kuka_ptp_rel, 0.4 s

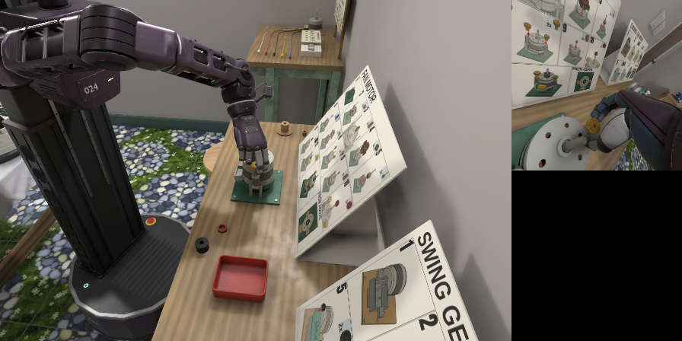R joints 108 -1 -126 82 82 -77 124, 558 17 112, 0 0 -100, 74 -67 0, 30, tips 13 18 105, 20 60 105, 6 61 105, -8 35 52, -18 34 48. Torso joints 637. Base. Camera 825 -517 578, -35 69 -63, 89 45 0

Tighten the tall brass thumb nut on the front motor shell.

PTP_REL {A1 -1.00, A2 15.06, A3 3.36, A4 13.18, A5 -17.25, A6 22.09, A7 -33.17}
GRIP(30.5)
SET_ring({ring_x 0.0, ring_y -0.2, ring_z 2.0})
SET_little({little_x -0.6, little_y 0.1, little_z 1.0})
